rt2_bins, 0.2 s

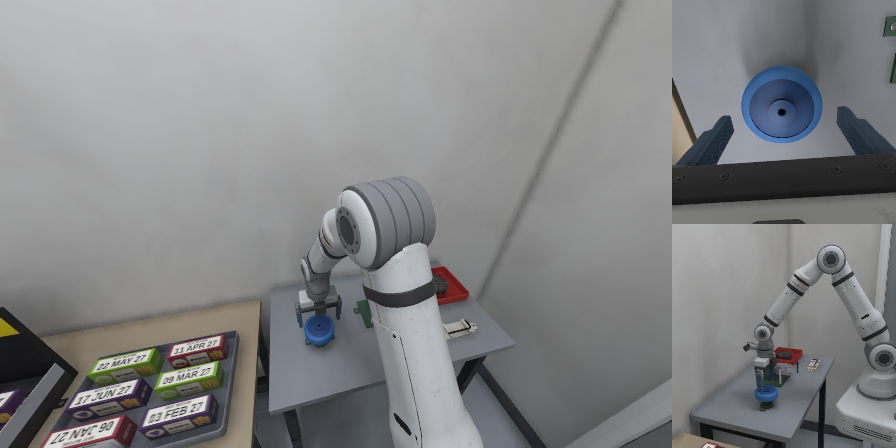R 476 181 108, 0 0 -100, 19 -98 0, 110. Camera 13 147 744, 86 -3 -52, -4 -100 0

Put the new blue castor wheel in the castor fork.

0 128 129 122 128 128 128 1
